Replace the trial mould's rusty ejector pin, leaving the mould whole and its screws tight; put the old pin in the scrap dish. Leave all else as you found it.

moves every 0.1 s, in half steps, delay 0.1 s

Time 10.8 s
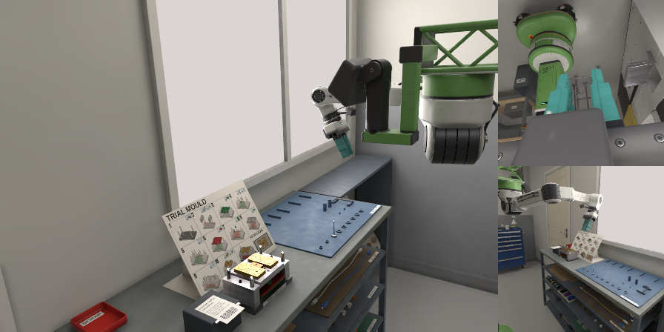C515 R586586597534591475559500580024e635530558

B532434500
B532434500
B531435499
B530437499
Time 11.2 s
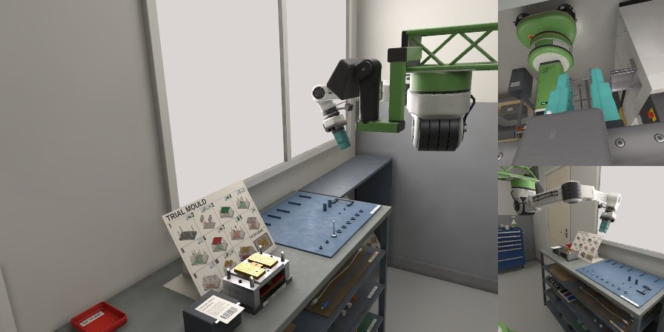C515 R592586629534591475560500580024e641530589

B529439499
B528441499
B527443499
B526446499
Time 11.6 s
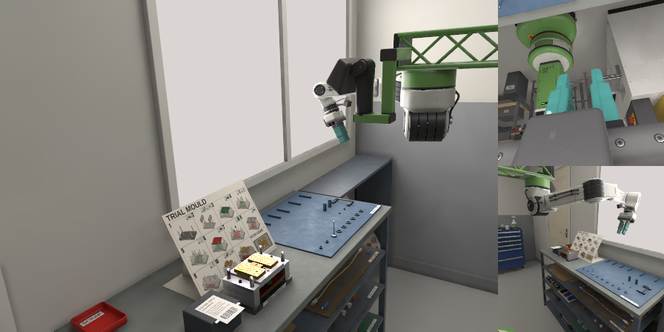C515 R598586658534591475560500580024e647530619

B524450499
B522454499
B520459500
B518464500
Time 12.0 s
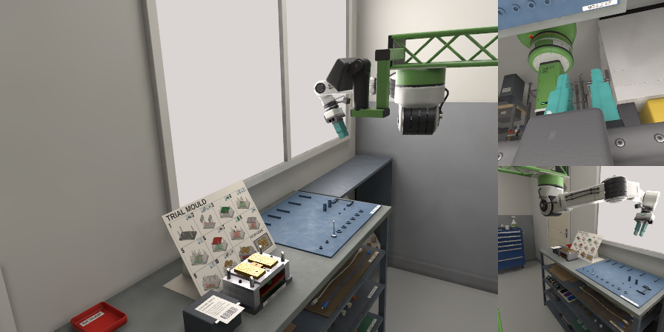C515 R603586682534591475560500580024e652530643

B515468499
B512473499
B510479500
B508484500
